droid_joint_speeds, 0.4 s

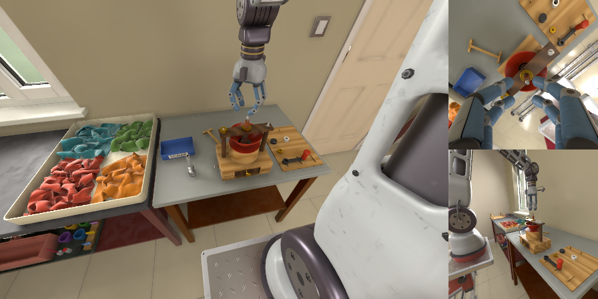R joints -1 7 112 -1 60 135, 735 6 304, 0 -1 -100, -69 -73 1, 31, tips 18 -23 147, 18 23 147, -18 23 147, -18 -23 147. Torso joints 372. Camera 304 174 583, 67 -14 -73, -21 -98 0

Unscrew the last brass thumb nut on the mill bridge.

[-0.36, 0.07, 0.10, 0.00, -0.17, 1.19, 0.75, 0.000, 0.000, 0.000, 0.000, 0.000, 0.000, 0.000, 0.000, 0.000, 0.000, 0.000, 0.000, 0.000]
